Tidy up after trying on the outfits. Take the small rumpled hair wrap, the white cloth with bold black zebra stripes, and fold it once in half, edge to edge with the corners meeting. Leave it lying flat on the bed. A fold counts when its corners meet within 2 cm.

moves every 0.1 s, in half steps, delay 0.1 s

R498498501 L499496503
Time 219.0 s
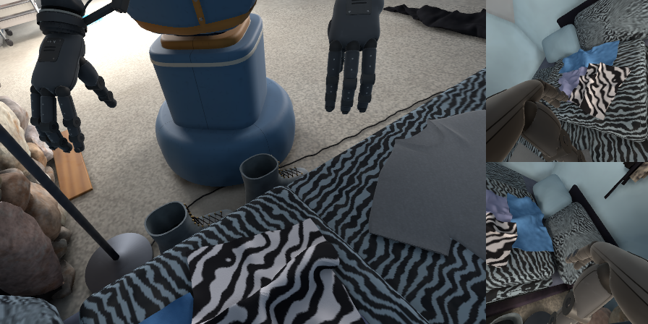C545 R428568351500600500478500403096t517487622i529606624m506607625r482607621e361495394 L533568359500600500522500597096t517513622i529394623m506393625r482393621e567544451

R498506501 L498504501e506500494
R499522503e496532493 L500520500e518502494
R499538503502500499500e495552487 L501536502502500499500e522510494
R498540501e493556484 L499538503e518516494
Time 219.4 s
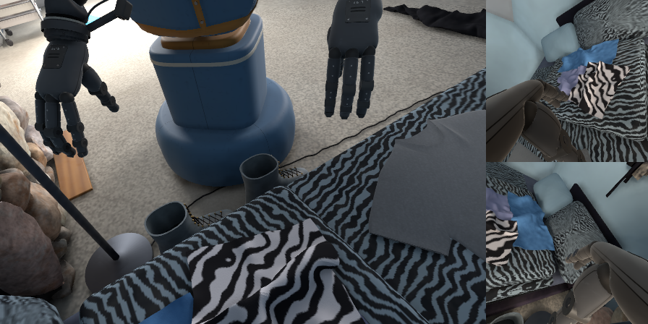C545 R428572351500600501478501402096t517487622i529606623m506607625r482607621e361498393 L533572359500600501522499597096t517513622i529394623m506393625r482393621e568544451

R498528501e493548484 L498530501e516514495
R501512502498500501500e496530489 L498514501498500501500e514504496
R501498502 L499500503498500501500e510496497
hold
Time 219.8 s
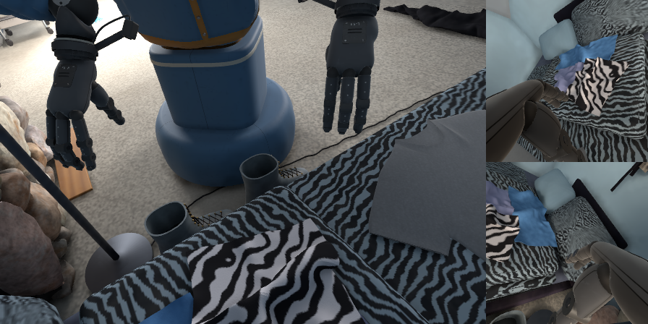C545 R428578351500600501478501403096t517487622i529606623m506607625r482607621e359508390 L533577359500600501522499598096t517513622i529394623m506393625r482393621e572547451

hold
hold
hold
R498498501 L482504490500496500500t500496501i500504501m500505500r500505500
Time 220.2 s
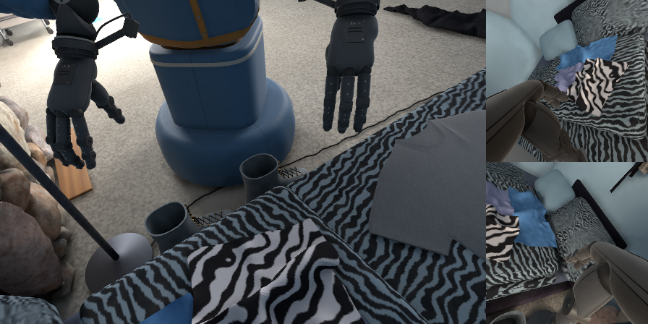C545 R428578351500600501478501403096t517487622i529606623m506607625r482607621e359508390 L533577359500600500522500597096t517513622i529394623m506393625r482393621e573546451

L463510478499492498500t500490502i499510501m500511500r501511500
L447518466499488498500t500490501i499512501m500512500r501512500
L436524459500486500500t500488500i499512500m500512500r501512500
L426528453498484501500t500489500i499511500m500512500r501512500
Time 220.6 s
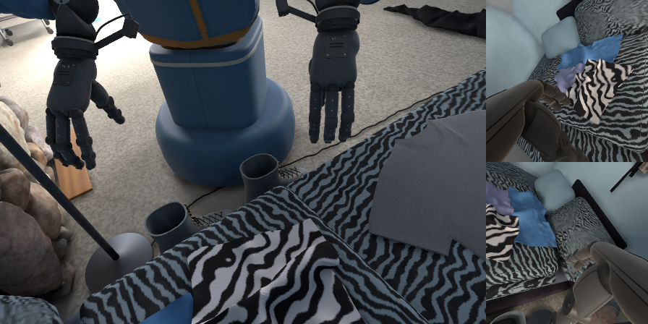C545 R428578351500600501478501403096t517487622i529606623m506607625r482607621e359508390 L522582352500600501514499599077t517501624i528408625m506407625r483407621e567553439

L418532449498484501500t500488500i499511500m500512500r501512500
L415536448500484500500t500486500i499511500m500512500r501512500
L415540448499484498500t500498500i500502500m500503500r500505500
L415542451497484499500t500492500i500504500m500502500r500505500
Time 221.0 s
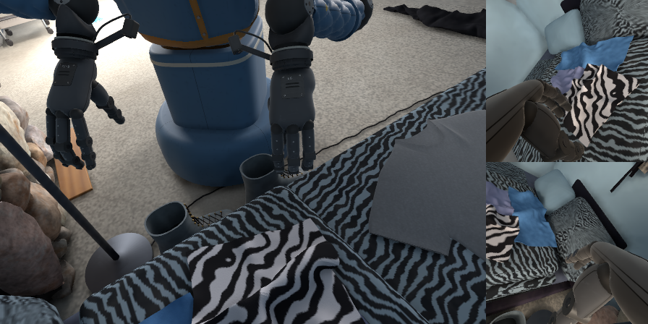C545 R428578351500600501478501403096t517487622i529606623m506607625r482607621e359508390 L507590341500600501502499600051t517487624i527420625m506420625r484420621e555563428

L416544452498484501500t499500500m500502500r500502500
L417548454498484501500t500497500i500505500m500505500r500504500
L418550456498486501500t500497500i500502500m500501500
L418552460498486501500t501483497i499509498m500504499
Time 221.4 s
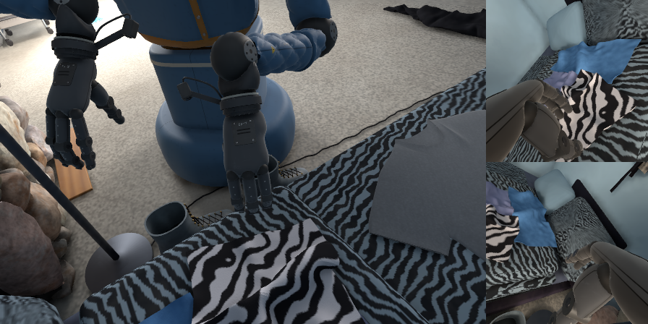C545 R428578351500600501478501403096t517487622i529606623m506607625r482607621e359508390 L488601330500600500490500599045t517485624i526423625m506423625r485424621e534570417

L423554464498486501500t500499500i500501500m500502500e426500462
L433550473500488500500t500496500i500503500m500503500e456490454
L446542479500490500500t500506501i500497501m500500501e473484451
L462534483498492501500e483484459
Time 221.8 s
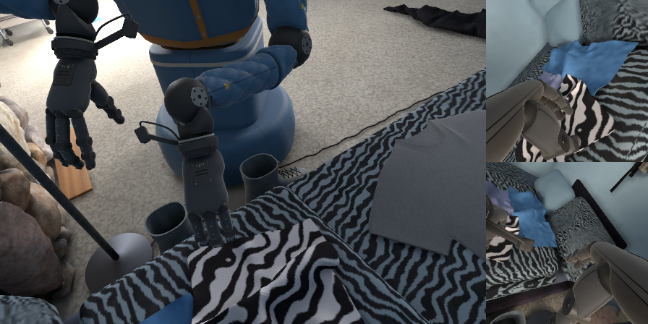C545 R428578351500600501478501403096t517487622i529606623m506607625r482607621e359508390 L471612322501600500480500598035t517478623i526427625m506425624r485425621e519570408

L472524489e488488468
L485510495e493492481
L497500499
hold
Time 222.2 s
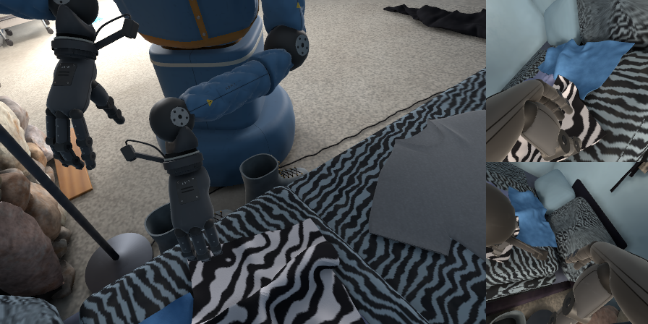C545 R428578351500600501478500403096t517487622i529606623m506607625r482607621e359508390 L466617320501600500478501598040t517481624i526425625m506425625r485425621e516568401

hold
L501498502500498500500
hold
L499504494
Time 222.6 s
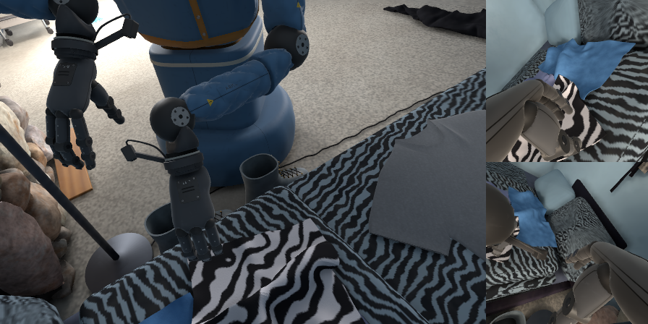C545 R428578351500600501478501403096t517487622i529606623m506607625r482607621e359508390 L466617320500600500477500597040t517481624i526425625m506425625r485425621e516568401

L495518480
L492532479
L496544489
L499544498
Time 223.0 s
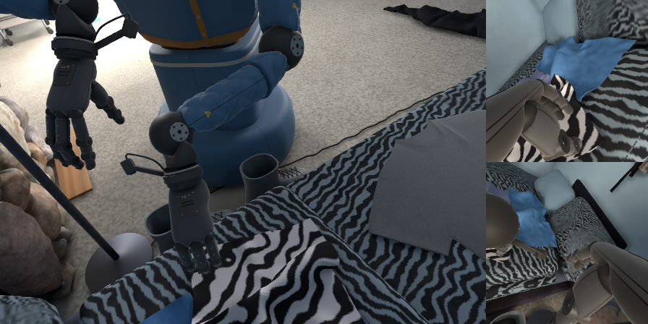C545 R428578351500600501478501403096t517487622i529606623m506607625r482607621e359508390 L465623316501600500477500597040t517481624i526425625m506425625r485425621e513567399

L501532502
L501518502
hold
hold
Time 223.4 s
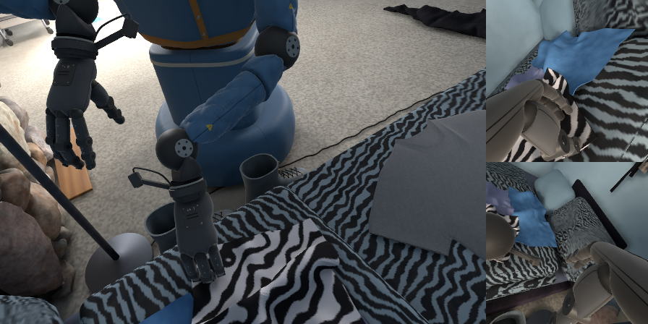C545 R428578351500600501478501403096t517487622i529606623m506607625r482607621e359508390 L465629316500600500477501597040t517482624i526425625m506425625r485425621e511567400

Lm500500499
hold
L499500503
L499504503
L499506503
L499508503i500499499
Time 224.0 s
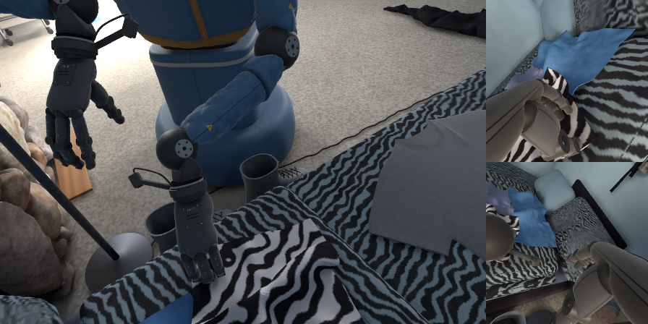C545 R428578351500600501478500403096t517487622i529606623m506607625r482607621e359508390 L466630316500600499477501597040t517482624i526426625m506425624r485425621e511567400

L501498502500500500500m500500501
Lt500499500m500500501
hold
Li500499501
hold
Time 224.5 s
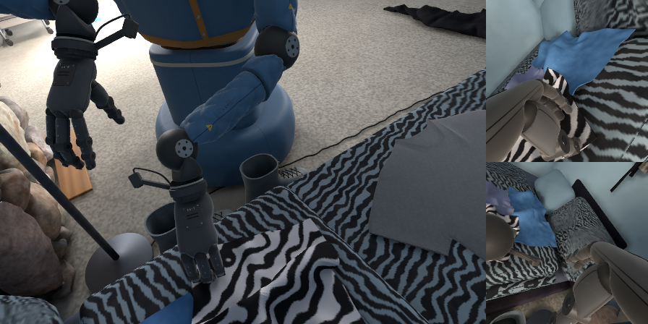C545 R428578351500600501478501403096t517487622i529606623m506607625r482607621e359508390 L466630316500600499477501597040t517482624i526425624m506425625r485425621e511567400

hold
L499500503503502501500t500498500i500501500m500502500r500503500
L498502504t500495500i500505500m500505500r500505500
Lr500505500
Lt500495500i500505500m500505500r500505500
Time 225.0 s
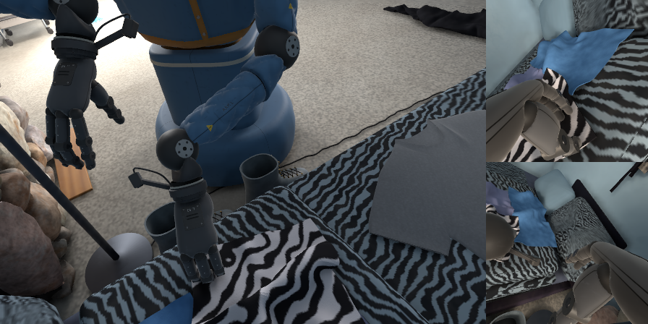C545 R428578351500600501478501403096t517487622i529606623m506607625r482607621e359508390 L465630316500600500477500597035t517479624i526427625m506428625r485429621e511567399

L500504504t500496500i499505500m500505500r500505500
Lt500496500i499506500m500505500r500505500
L500504504503500501500t500495500i499506500m500506500r500505500
Lt500495500i499507500m500506500r500505500
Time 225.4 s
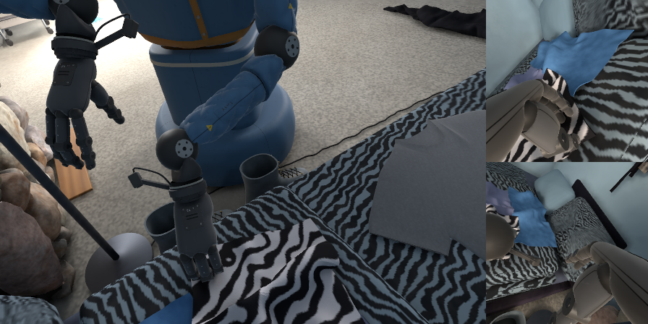C545 R428578351500600501478501403096t517487622i529606623m506607625r482607621e359508390 L465630316500600500478500597028t517476624i526430625m506431625r486435621e511567399

Lt500495500i499508500m500506500r500505500
Lt500494499i499509499m500506499r500505500
Lt500494499i500505498m500507499r500506500
Lt501494499m500507499r501506500
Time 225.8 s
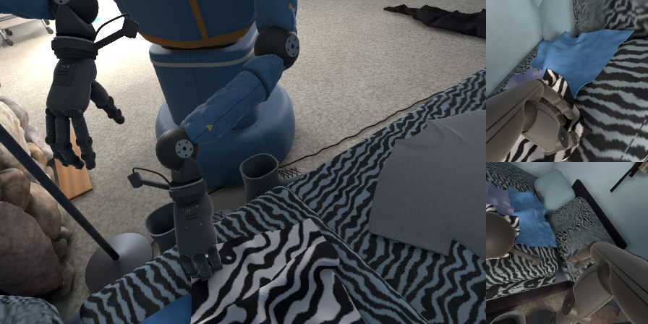C545 R428578351500600501478501403096t517487622i529606623m506607625r482607621e359508390 L465630316500600500478500597020t516472624i525435626m506436625r486441621e511567399

Lt501499500i500503499r501506500
Lt502493499i499506499m500502499r500500499
Lt503480494i499513496m500505497
Lt504469488i498520493m500509496r500498500
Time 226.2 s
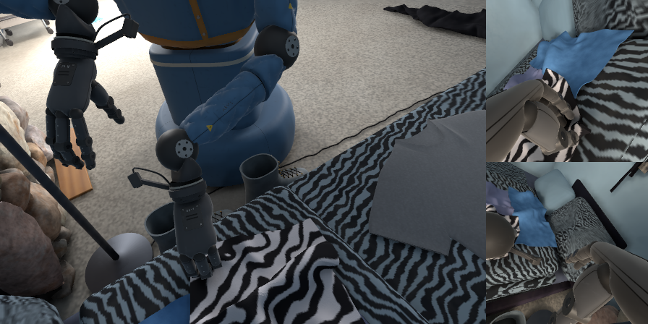C545 R428578351500600501478501403096t517487622i529606623m506607625r482607621e359508390 L465630316500600500478500597011t516467623i525441624m506439624r487445620e511567399

Lt504470486i499517493m500510496
L501500506t504475488r500501500
L500488512m500508497r500501500
L499476517t504475488i499515494m500508497r500501500
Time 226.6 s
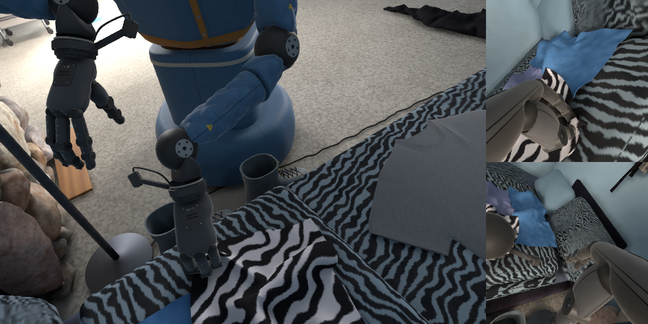C545 R428578351500600501478501403096t517487622i529606623m506607625r482607621e359508390 L465629317500600501478499597002t517461621i524443623m506442623r487445621e511567400

L496468528i499516494m500508497r500502500
L493470539500502500500t504474488m500508497
L491480543m500508497e519504512
L490486538500502500500t504473487i499517493m500509496r500501500e522498501
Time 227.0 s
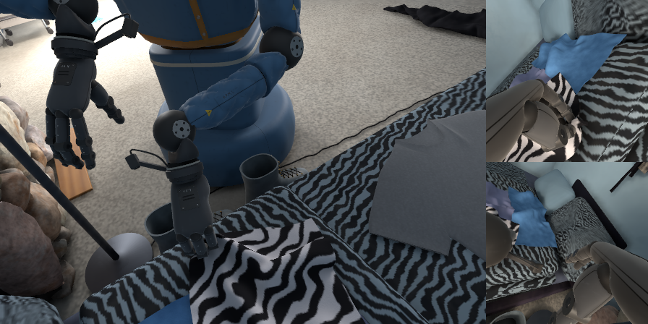C545 R428578351500600501478501403096t517487622i529606623m506607625r482607621e359508390 L463624325500600501478499598001t517461622i524443624m506444624r487447621e515569404

L495492524m500509496r500502500e512498497
Li499518493
hold
Lt504472487m500509496
Lr500501500
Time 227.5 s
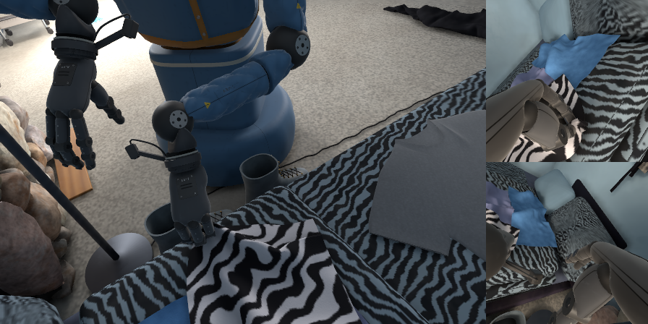C545 R428578351500600501478501403096t517487622i529606623m506607625r482607621e359508390 L463623328500600501479499598001t517461622i524444624m506444624r487449621e517569404

Li499518492m500510496
Lt504471486
L499496503i498519492r500501500
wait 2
Lm500510495r500501500
hold
Rt500505501i499495501m500494500r500495500 Lt504474488i499516493m500508496r500499500
Rt500511502i499489501m500489500r501489500 Lt502491496i500503498m500498499r499492500
R500498500t500510501i499488501m500488500r501488500 Lt500511501i501488500m500488500r498481501
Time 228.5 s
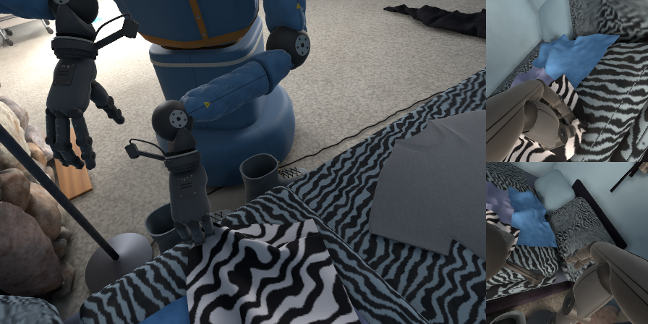C545 R428578351500600501478501403096t517489622i529604624m506605625r482605621e359508390 L463623328500600501479499598001t517461622i524444624m506445624r487450621e517569404

Rt500512500i499488500m500488500r501489500 Lt500518501i502484500m500485500r498478501
R503500501t500511500i499489500m500488500r501488500 L500496500t500521501i502484500m500485500r499486499
R503500501500498500500t500512500i499489500m500488500r501488500 Lt500511500i501492500m500492500
R502500499t500514500i499489500m500488500r501488500 L501488502t500503500i500498500m500497500
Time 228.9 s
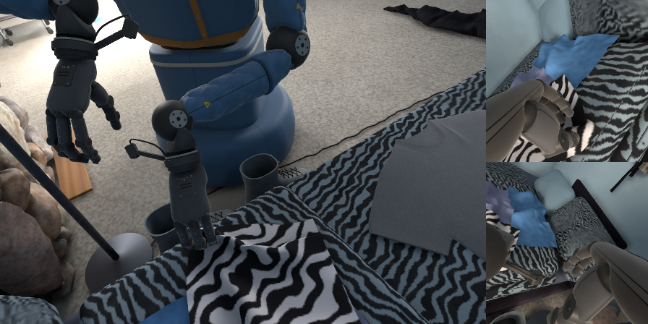C545 R428578351500600501478501403068t517504624i527588625m506589625r484589621e360508390 L463623328500600501479499598031t517477623i526429624m506430624r485428622e517569404

R502500499t500503500i500499500m500499500r501494500 L501472502r500499500
R502502499500498500500t500513499i500494499m500497499r500495500 L507454500
R503504498t500501500i500495500m500495500r500496500 L517440501500502500500
R505506497500496500500t500503500m500495500 L540444504
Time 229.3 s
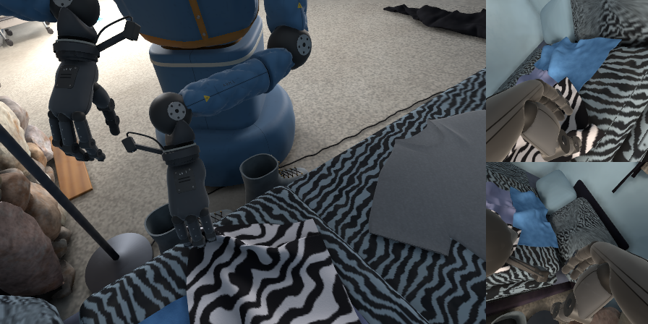C545 R429579350500600501479501402049t517515624i527580625m506581624r485578621e360509390 L463617328500600501479499598037t517480623i526427624m506427624r485427621e518569404

R507508496500494500500t500501500i500499500m500500501 L570460507500504500500
R511514491499494498500t501514498i499493499m500498500 L591474511500508500500e585488514
R516522488497492499500t500501500i500500499m500498500 L598482512500508500500e592480517
R523532484498486501500i500502500 L599490511502506499500e588476522
